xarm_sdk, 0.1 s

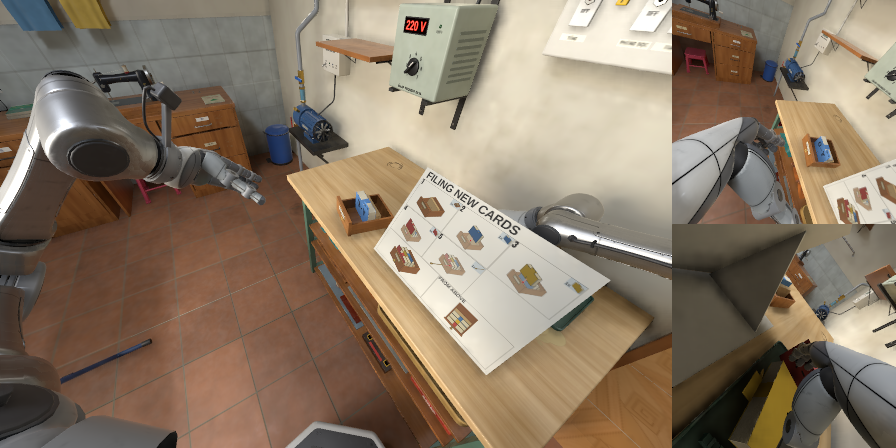R 701 -385 840, 16 -15 -98, 68 73 0, 104, tips 6 -29 125, 25 130 123, 7 131 123, -12 132 119. L 498 222 1120, 21 -75 -62, -80 -50 34, 104, tips 9 10 133, 25 -112 135, 6 -113 135, -11 -113 131. Base. Camera 137 12 1394, 71 11 -69, 15 -99 0
right.set_servo_cartesian([700.7, -385.3, 840.3, 180.0, 12.6, 137.1])
right.set_gripper_position(850)
right.move_thumb(6.4, -29.1, 124.6)
right.move_index(24.8, 130.3, 122.7)
right.move_middle(6.7, 130.9, 123.2)
right.move_ring(-11.6, 131.7, 119.3)
left.set_servo_cartesian([498.1, 222.4, 1120.5, 151.4, -44.8, -36.7])
left.set_gripper_position(850)
left.move_thumb(8.8, 9.9, 133.1)
left.move_index(24.9, -112.5, 134.8)
left.move_middle(6.5, -112.5, 135.3)
left.move_ring(-11.4, -113.3, 131.3)
base.move(0.0, 0.0, 0.0)

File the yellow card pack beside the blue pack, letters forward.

right.set_servo_cartesian([700.9, -385.7, 827.3, 179.9, 12.7, 137.1])
right.move_thumb(6.8, -29.6, 124.4)
right.move_index(24.7, 130.3, 122.7)
right.move_middle(6.7, 131.4, 123.5)
right.move_ring(-11.5, 131.8, 119.2)
left.set_servo_cartesian([497.8, 222.4, 1120.5, 151.4, -44.9, -36.7])
base.move(0.1, -0.2, 0.0)
